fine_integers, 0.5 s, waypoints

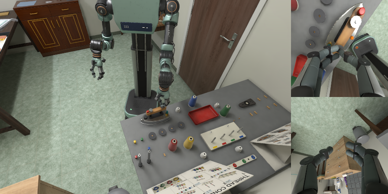R 390 -278 189, 39 -11 -91, 36 93 5, 32, tips 0 -25 145, 12 24 147, -12 24 147. L 571 231 160, 0 0 -100, -57 -82 0, 0, tips 0 7 144, 12 -10 145, -12 -7 146. Base. Camera 1189 199 942, -65 -8 -76, -12 99 0
39034,-27800,18850,5193,26751,-429,3219,0,-2525,14513,1151,2404,14658,-1152,2404,14658,57086,23135,15978,29957,-9413,-59,0,0,686,14398,1151,-1008,14536,-1152,-723,14563,0,0,0

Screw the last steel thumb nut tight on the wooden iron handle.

39042,-27800,18825,5187,26818,-506,3227,0,-2553,14521,1151,2438,14666,-1152,2438,14666,57095,23136,15974,31451,-1180,-65,346,0,1112,14499,1151,-924,14599,-1151,-987,14626,8,41,0
